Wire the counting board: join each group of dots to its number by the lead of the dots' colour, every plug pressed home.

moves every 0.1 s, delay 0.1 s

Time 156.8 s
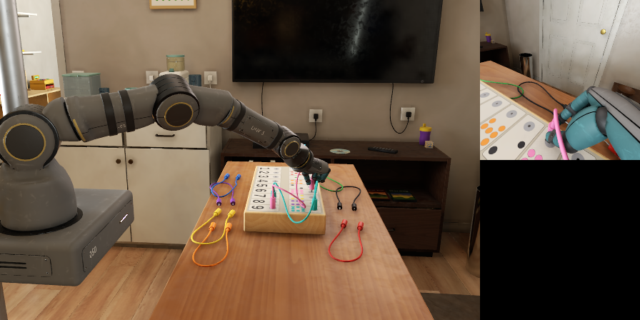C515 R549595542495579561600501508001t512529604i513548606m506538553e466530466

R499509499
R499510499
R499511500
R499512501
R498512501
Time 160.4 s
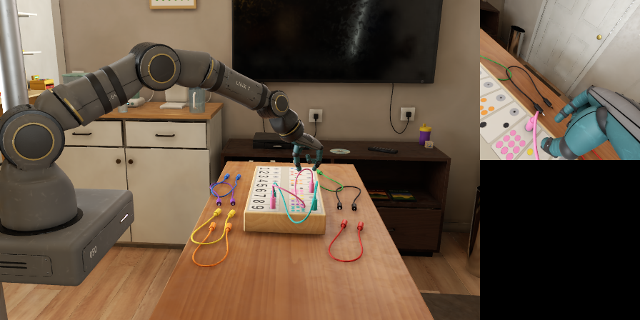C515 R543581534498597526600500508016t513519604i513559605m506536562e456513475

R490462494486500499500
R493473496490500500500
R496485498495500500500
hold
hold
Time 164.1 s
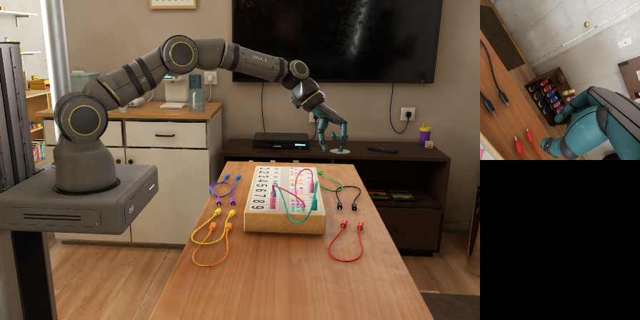C515 R560570540498596473600500491016t513519604i513559605m506536562e462510525

B500563500
B500557500
B500548501
B499538501
B499528500
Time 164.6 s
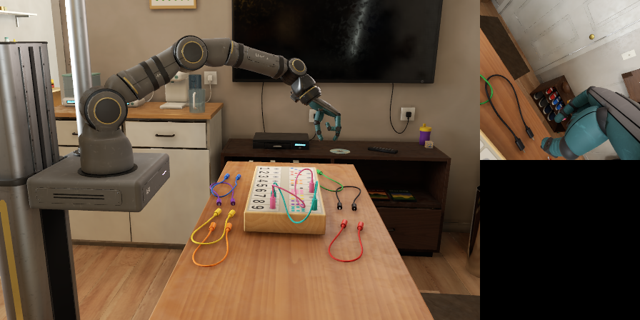C515 R563570570498596473600500491016t513519604i513559605m506536562e465510555

B500517500
hold
hold
hold
hold
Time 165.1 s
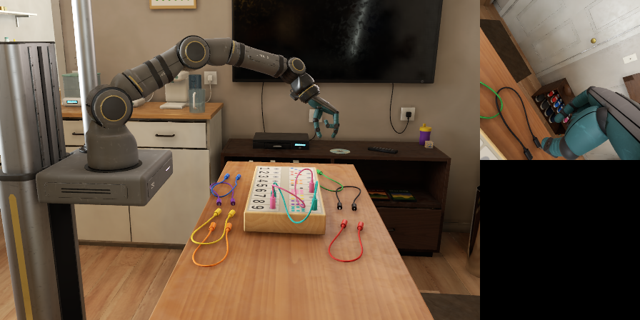C515 R564570578498596473600500491016t513519604i513559605m506536562e466510563

hold
hold
hold
R504505487497501500500
R509512475494503501500
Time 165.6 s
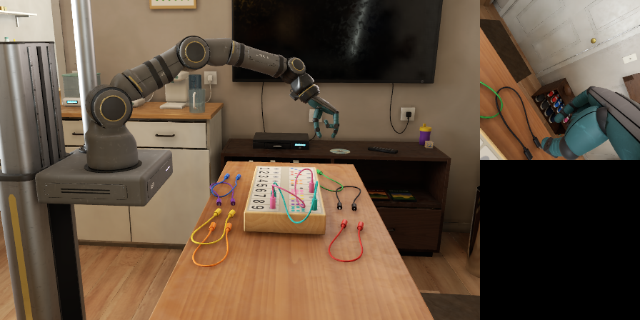C515 R564570578498596473600500492016t513519604i513559605m506536562e466510563

R514522461491504501500
R516531455490505501500
R515542458491504501500
R512550465492504501500
R508555475
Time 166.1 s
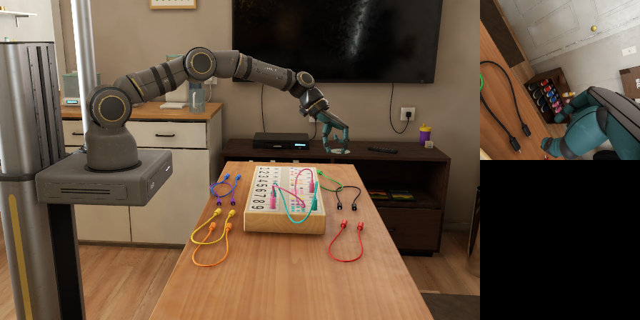C515 R569582562494592461599500486016t513519604i513559605m506536562e472521561

R505554481496502500500
R502549484
R500542485
R499534487
R498527488
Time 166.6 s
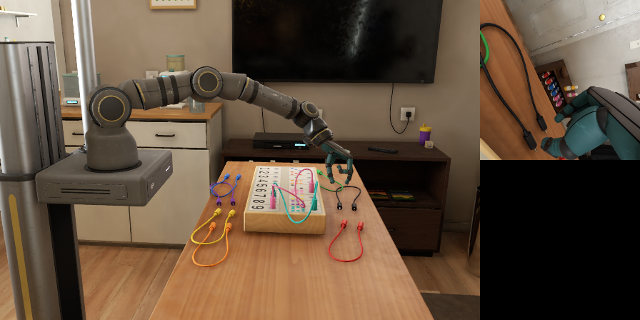C515 R570602555493590458599500484016t513519604i513559605m506536562e475532561

R499517492
hold
hold
hold
hold
R500503498499502500500
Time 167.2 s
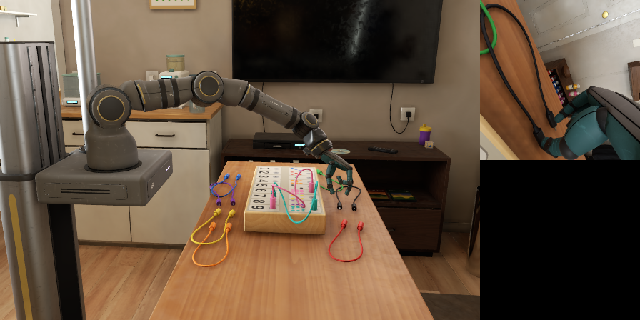C515 R570606553493591458599500484016t513519604i513559605m506536562e475534560

R500506496498505501500
R500510494497508501500
R499512493497509501500
R499514493497509501500
R498514493498507500500
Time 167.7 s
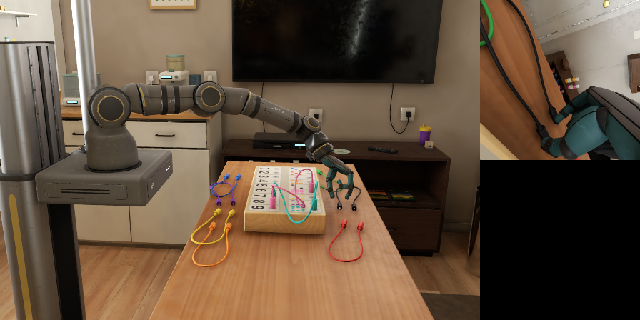C515 R570610552488589456597500475016t513519604i513559605m506536562e476544558

R498513494
R497510494499502500500
R498507496
hold
hold
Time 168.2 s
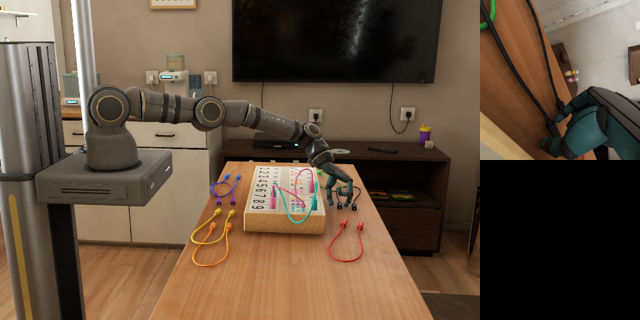C515 R569614550486588455596500471016t513519604i513559605m506536562e476551557

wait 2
Rt500502500i500498500
Rt500505500i500495500
hold
Rt500504500i500495500
Rt500504500i500495500
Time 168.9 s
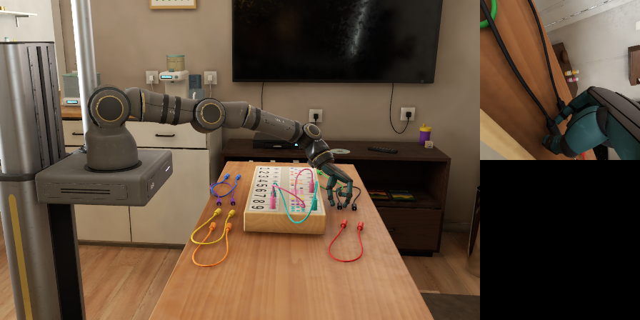C515 R569614550486588455596500471009t513523604i513555605m506536562e476552556

Ri500495500
Rt500504500i501495500
Rt500504500i501494500
Rt500502500i500499500
Rt500506498i501492497
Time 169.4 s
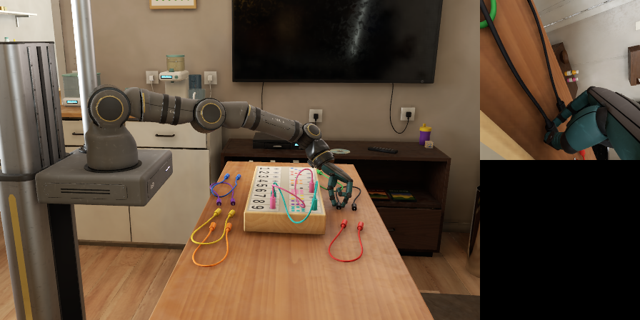C515 R569614550487588455596500471003t513527605i513550606m506536562e476552556

Rt501513495i502486494m500500498
Rm500500497
Rt501507498i501493498
Rm500500497
Rm500500497
hold
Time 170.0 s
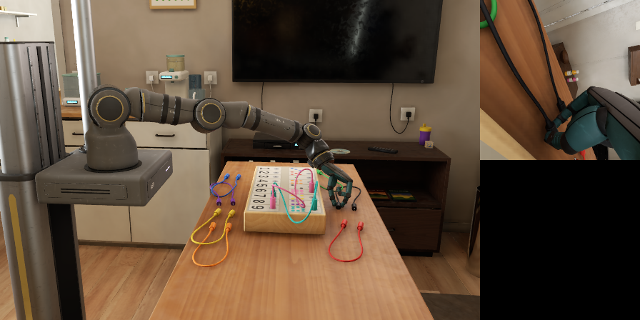C515 R569614550486588455596500471002t513528604i513549605m506536558e476552556

Rm500500497
hold
R500499499
R500497499m500500498
R500494499
R500489499
R499485499m500501499
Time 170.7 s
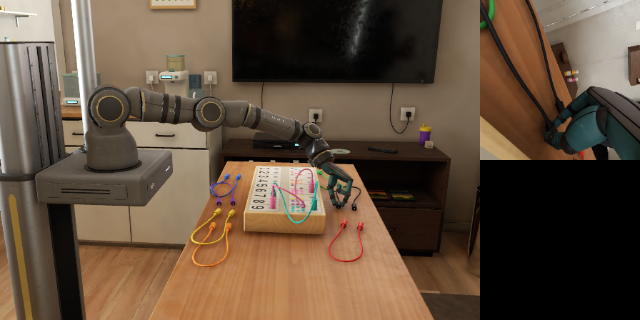C515 R569613550486588455596500471002t513528604i513549605m506537554e476551557

R500487499
hold
R500497499
hold
hold
R499485499t501512496i502489495
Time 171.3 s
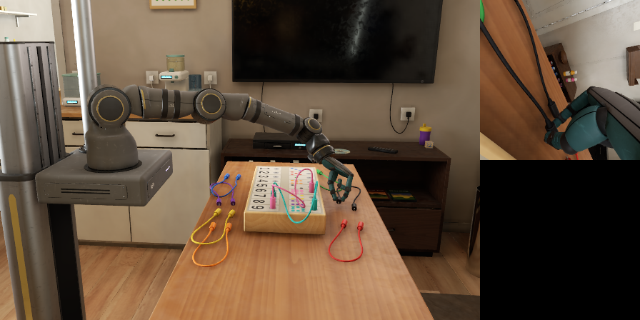C515 R569609550486588455596500471003t513528604i513549605m506537553e476546558

R499471499t501513496i502487495
R499453499501499499500t501515495i502486495
R498443499502498498500
R497436498503496495500
R495433496504495493500
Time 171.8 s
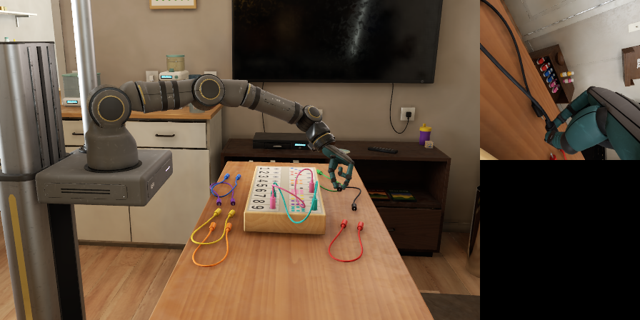C515 R569598550488589455596499472002t513528604i513549605m506537553e475534560

R493432495505493491500
R492431495506492489500
R491431494507492489500
R491432495507492488500t502515494i503484493
R492432494507492489500t503519493i504481492
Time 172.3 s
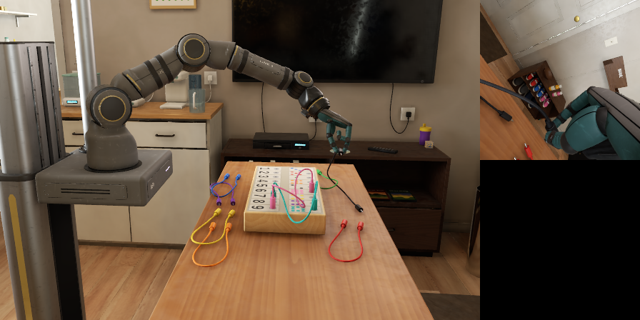C515 R568571549503592461597489481002t513528604i513549605m506537553e465507559

R493432494507492488500t502515495i503484494
R493432494507492489500t502514495i503486494
R492432494508492488500
R492432494508493489500i502486494
R492432494508493488500
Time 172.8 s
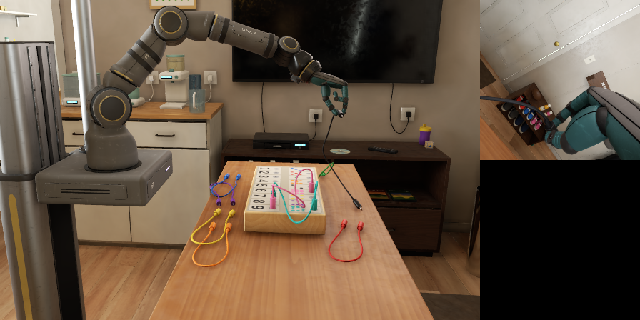C515 R565545547522593472596474490002t513528604i515548605m506537553e453491553

R493432494508493489500
R493433493508493489500
R494434493508494489500
R493436493508494489500
R490440494507494489500
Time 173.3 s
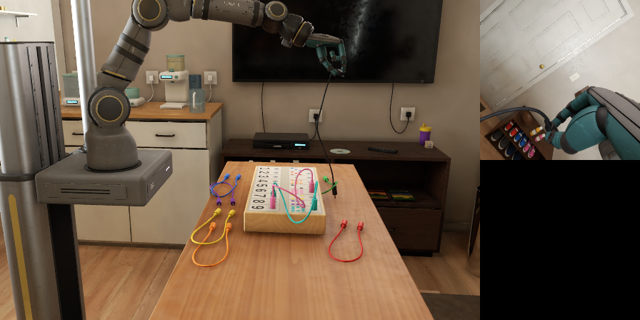C515 R563518545538591485592461495002t513528604i514548605m506537553e442483545

R487445493507493490500
R482453493506492492500
R478461492506492494500
R473473492504491496500
R470485491503491498500
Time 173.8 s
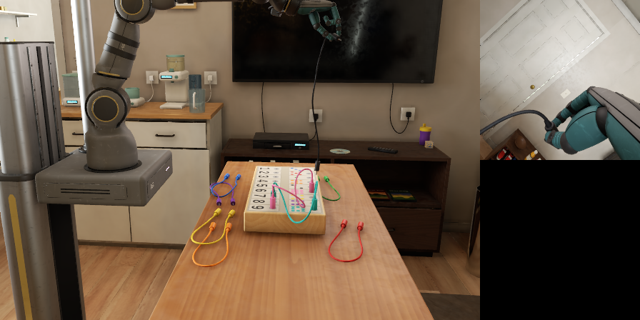C515 R558497543550586497586449500002t513528604i514548605m506537553e434479539

R467494491501490499500
R467499491500490500500t503517494i502483493
R466500492500490500500t504520492i503480491
R467500492500490501500t504523490i504478489
R467500492500490501500t504526488i505475487
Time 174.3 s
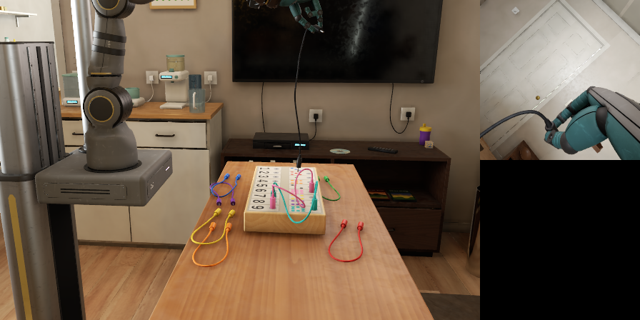C515 R545493540552585506585447510002t513528604i513548605m506537553e421477537

R468500491500490500500t504529486i506473485
R470500492500491500500t505529485i506471483
R474500494501492500500
R480500495500494501500t504529485i506472484
R485500496500495501500
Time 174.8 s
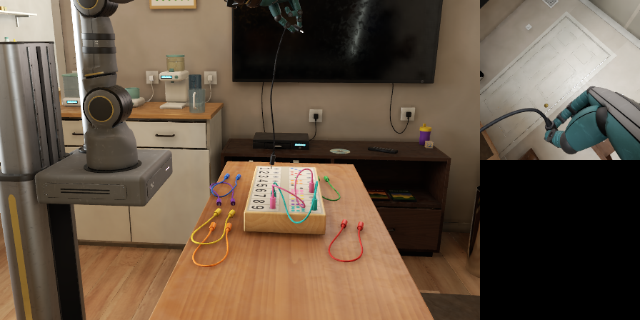C515 R532493538551585512582447520001t514529604i513548605m506537553e411476537

Rt503523490i505477489m500501499
R496500498t502515495i503484494
Rt501513496i502486495
hold
Ri502486494
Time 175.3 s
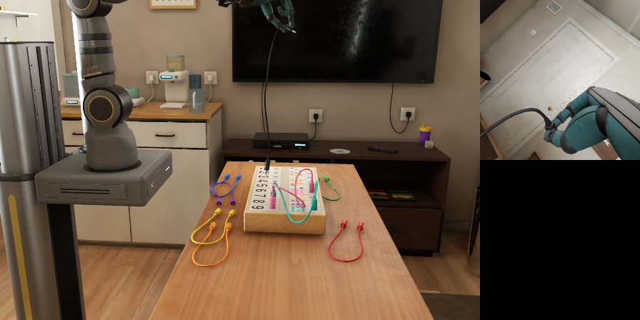C515 R528493537550585514582448524002t514529604i514549606m506538552e408477537

hold
hold
hold
R501500500
hold
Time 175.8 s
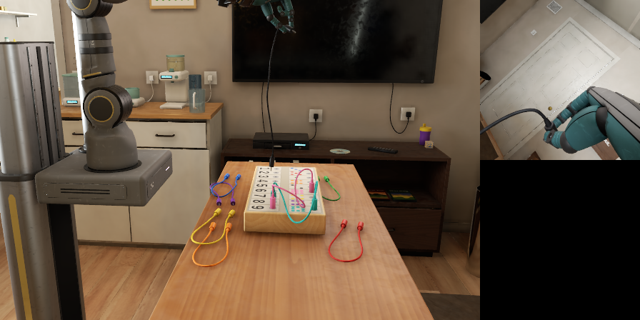C515 R528493537550585514582448524003t514528604i513548605m506538552e408477537

hold
hold
hold
R501500499
hold
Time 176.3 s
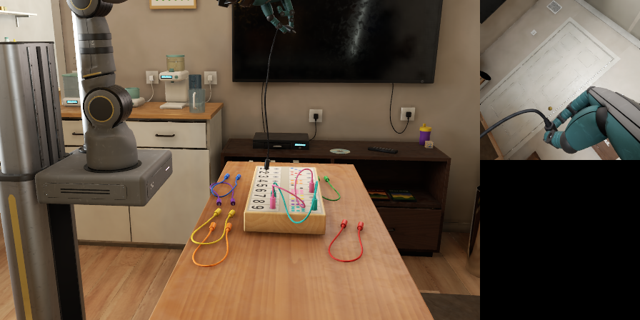C515 R528493537550585514582448524003t514528605i513548605m506538552e409477537

hold
hold
hold
hold
hold
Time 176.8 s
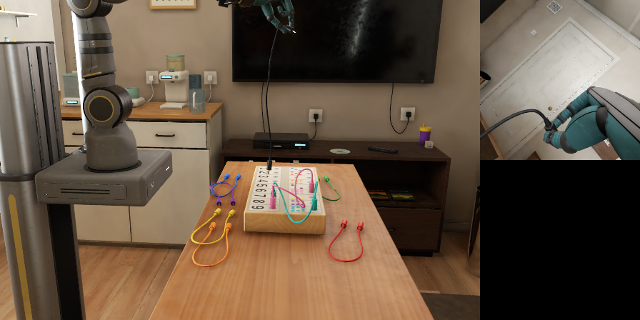C515 R528493537550585514582448524003t514528605i513548605m506538552e409477537

hold
hold
Rt500515494i502487495
hold
hold
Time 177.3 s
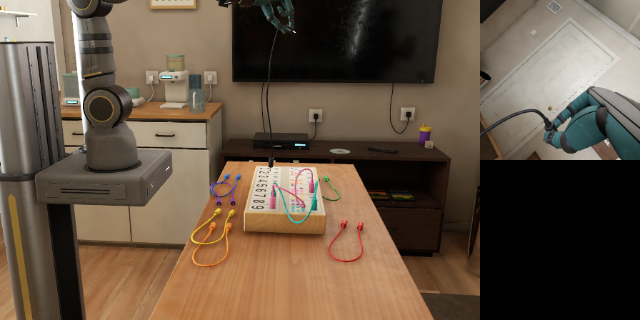C515 R528493537550585514582448524003t514528604i513548605m506538552e409477537

hold
hold
hold
hold
R501500498
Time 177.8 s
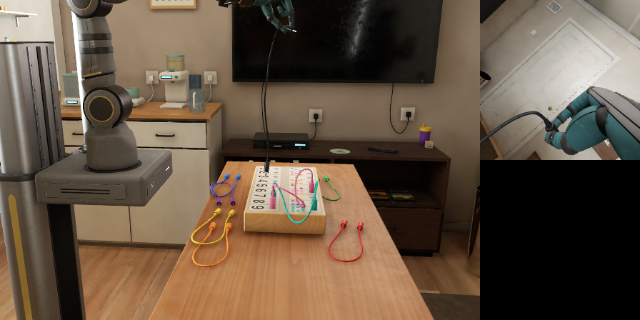C515 R528493537550585514582448524002t512528604i513548605m506538552e409477537

R502500497
R503500495
R503500494t503514496
R504500493
R504500493
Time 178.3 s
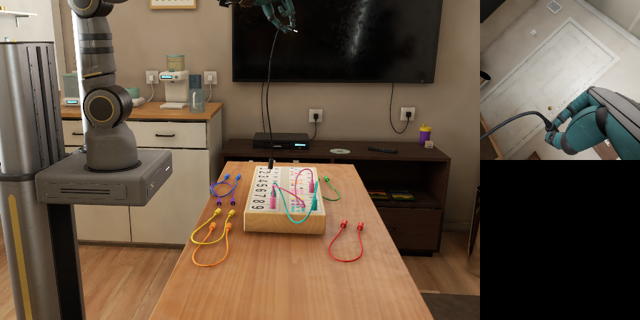C515 R529493536550585514582448524002t512528604i513548605m506538552e409477537

R504500492
R504500492
R504500492
R504502493501500500500
R504510495504500501500
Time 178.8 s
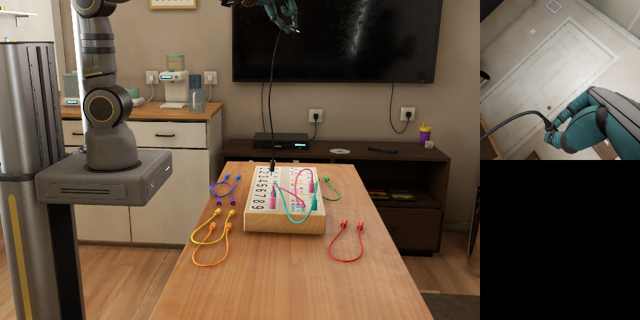C515 R530493533550585514582448524002t513528604i513548605m506538552e411476536

R505520498509500502500
R505534501514500504500
R505544505518500505500
R504550509520500507500
R503552514521499509500
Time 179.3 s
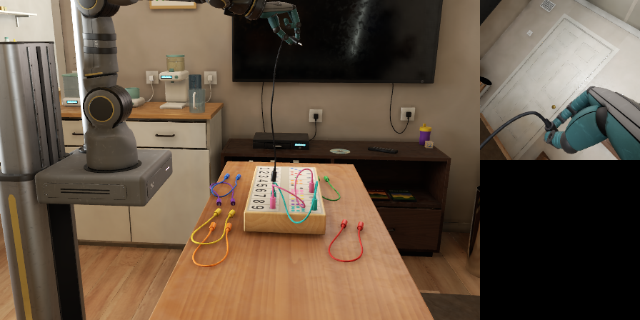C515 R532502533547584525584448518002t513528604i513548605m506538552e414476536

R502550522520497511500
R501546529519495513500
R500541535517493515500
R499538538516492516500
R498536539515491517500
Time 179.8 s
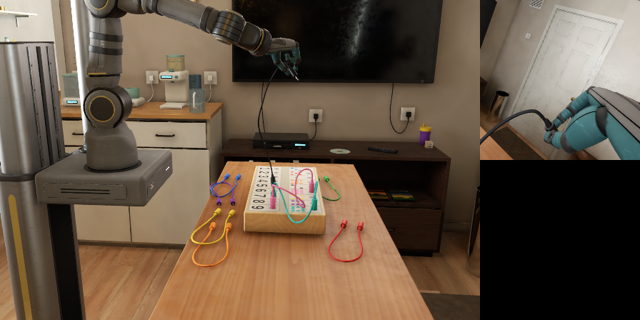C515 R532521543533581549590458508002t513528604i513548605m506538552e421477535

R498536540514490517500
R499535540514489516500
R499537540514488516500
R499541540514488515500
R499546540513488515500
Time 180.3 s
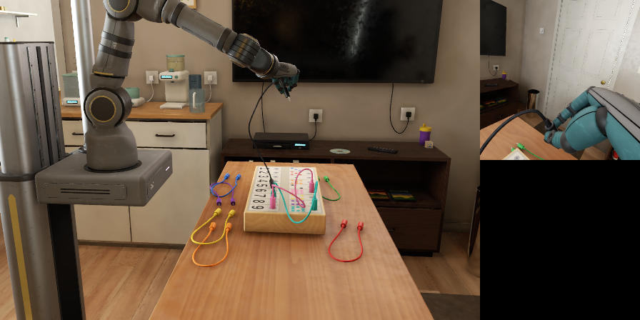C515 R530535560507574567596477515002t513528604i513548605m506538552e432479536

R499552538513489514500
R499556536513489513500
R499559534512489512500
R499560533512489511500
R499559532511489510500
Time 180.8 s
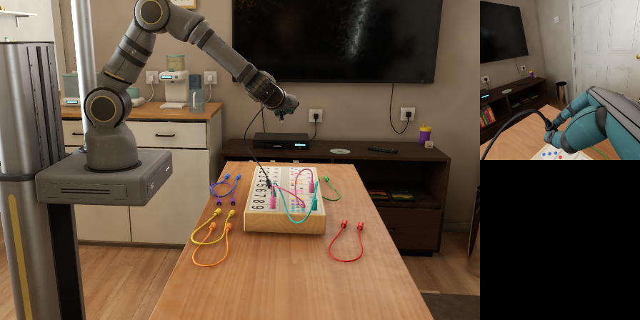C515 R529555575482560578596492528002t513528604i513548605m506538552e450487537

R499559529510490509500
R499556524509492508500t501515495
R498552518507494506500t502518493i503484493
R499546511t503521491i504481491
R499540506502498502500t502515495i503487495
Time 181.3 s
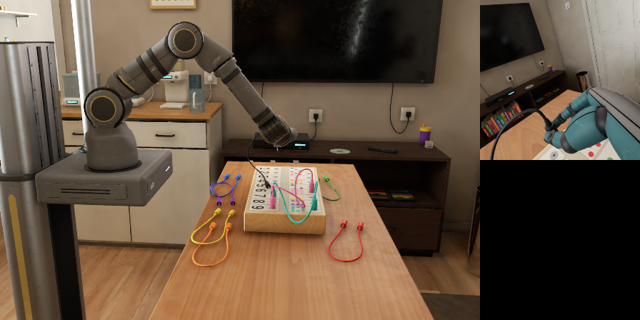C515 R528578587464545582592500540002t513528604i513548605m506538552e467503538

R500533502i502487495
R500526500t502517493i503483493
R500516499t502514495i502486495
Rt501514495
hold
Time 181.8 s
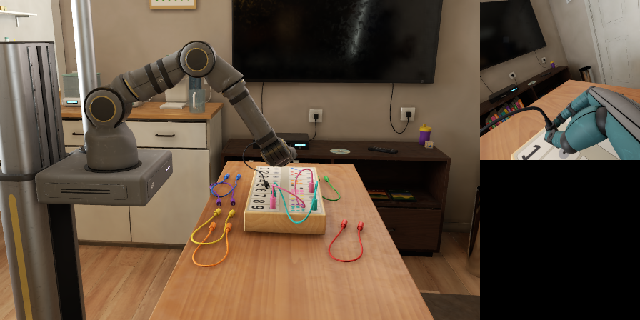C515 R528591589462543582591501542002t513529604i514549605m506538552e473513538

hold
hold
hold
hold
R499499500
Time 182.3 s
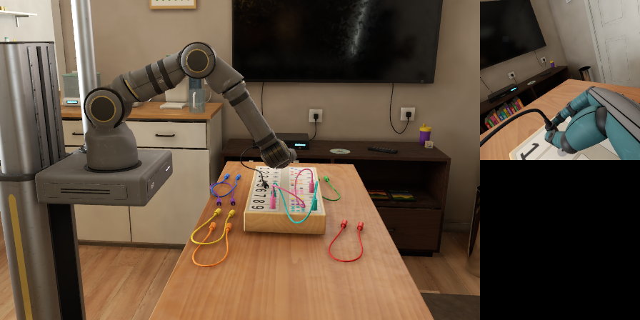C515 R528592588462543582591500542002t513529604i515549606m506538552e473513538

hold
hold
Rt503513495i501485494
R500499499
hold
hold
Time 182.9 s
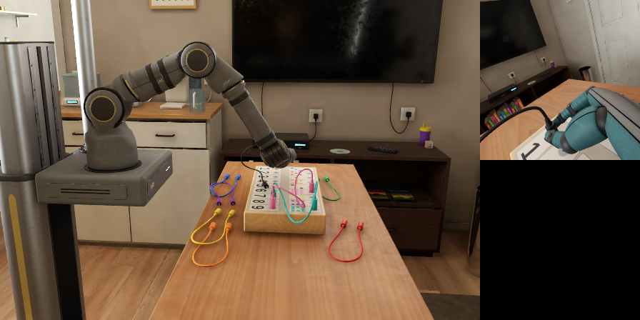C515 R528592589462543582591501542002t514529604i513549606m506538552e473513538

hold
hold
R501502500
R502504501
R502505501t501512496i502487495
R501505500
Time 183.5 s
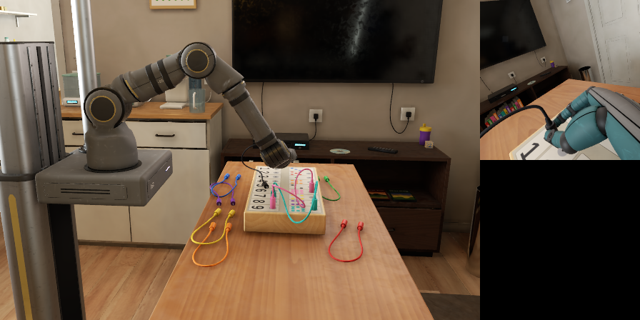C515 R528592589462543582591500542002t514529604i513549606m506538552e473514538

R500504500
R500505499
R500506500
R500507499
hold
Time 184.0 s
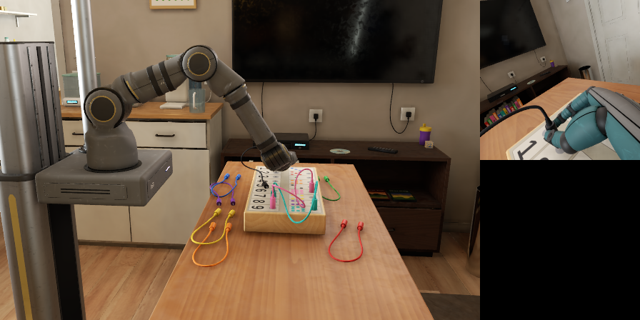C515 R528594589462543582591501542002t514529604i513549606m506538552e474515538

R500503499
Rt500513496i502486495
Rt500516494i503483493
Rt501519493i504481492
Rt501521491i504478489
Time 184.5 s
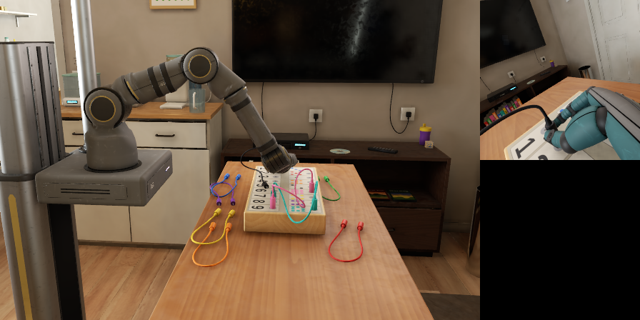C515 R528596589462543582591500542002t514529604i513549606m506538552e475516537

R499501499499500499500t501524489i505474487
R498502498498500498500t502525488i506473486
R498502498495500497500t501525488
R498502498492500497500
R499501499488500495500
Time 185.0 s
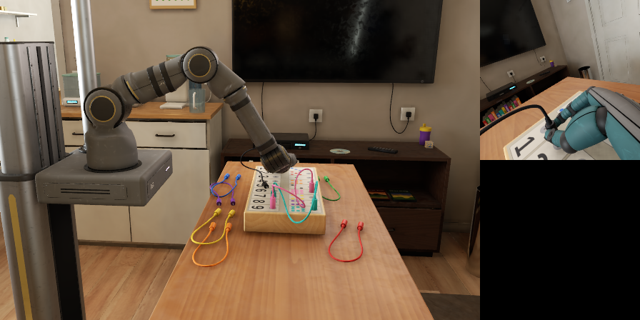C515 R528596588463545581591499542001t514530604i513549605m506538552e474516538

R498500499485500494500
R499498500483500493500
R499498500482500492500
R499499500485500494500
R500499499490500496500
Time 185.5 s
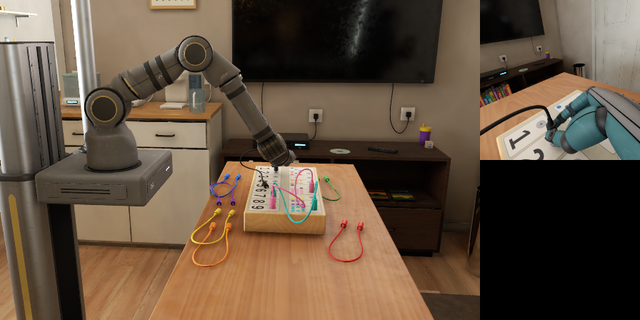C515 R528596588468562571591500542001t513530604i513549606m506538552e471509541

R500500499
hold
hold
hold
R500503497
R500505497
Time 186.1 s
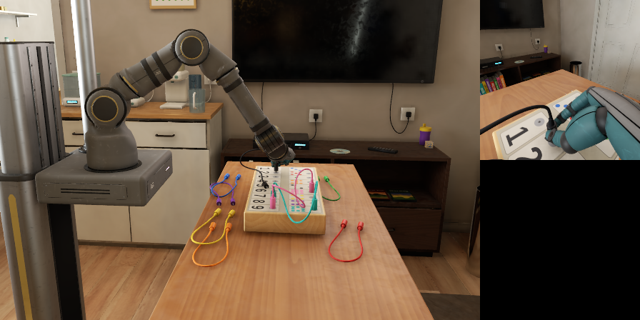C515 R528596589470569565591500542001t513530604i513549606m506538552e469506543

R500507497
R500508497e503505503
R499509497
R499510498
R499510498
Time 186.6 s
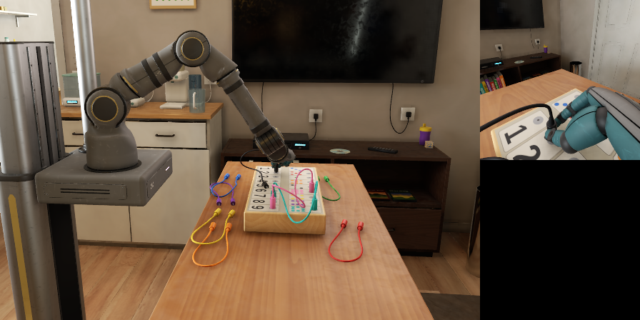C515 R528597588470569566591500542001t515530604i513549606m506538552e469507543

R499510499
hold
Rt499524489i506473485
hold
hold
R498504499t499512495i503485494
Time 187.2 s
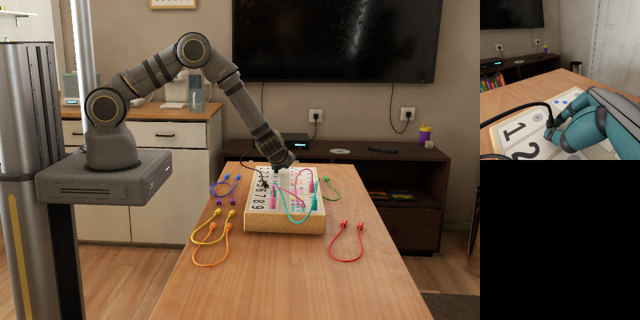C515 R528599588470569566591499542001t516530604i513549605m506538552e470508543

R498501498t501500500i500500501
R498499499t500499500i499501500
R499497499t499498500i499500499
R499496500t499497500i499500499
R500494498t500497500i500500499
R503489493500500499500t499492500i500507499m500500502
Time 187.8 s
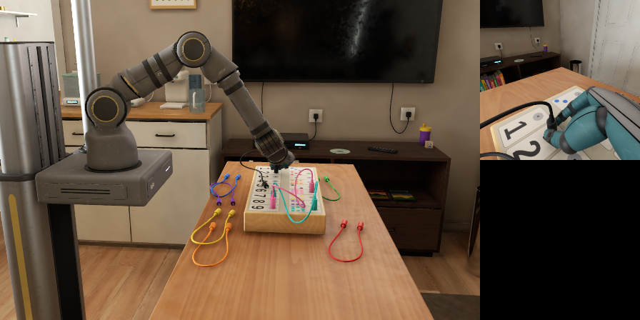C515 R528598588470570565591500542005t516528604i513553606m506538552e469507543

R505483487498500499500t498493501i500507499m500499504
R506479487493500497500t498494501m499499505
R504477490488500495500i500502500m499498507
R501478497483500492500t499499500i500499500m500499506
R500479500480500491500t499499500m500500502
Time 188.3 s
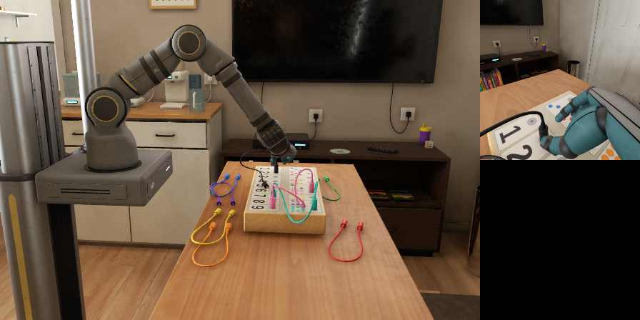C515 R529593584472574561591500542016t514520605i513560605m505537558e466503543

R499480502479500490500m500500502
R499480502478500490500
R499480502479500490500m500500502
R498481502479500491500
R499482502480500491500
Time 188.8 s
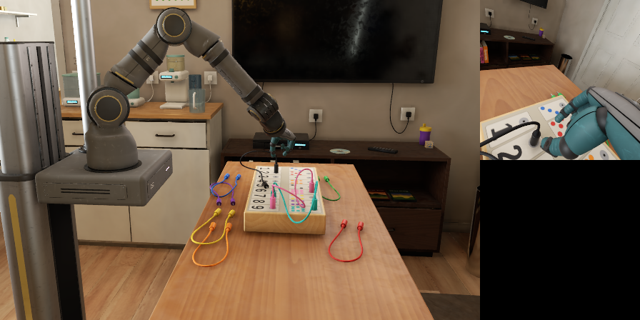C515 R529585584483591538591500541015t513519605i513559605m505536562e456492548

R499483502482500492500
R499485502485500493500
R499487502487500494500
hold
R500495500495500498500
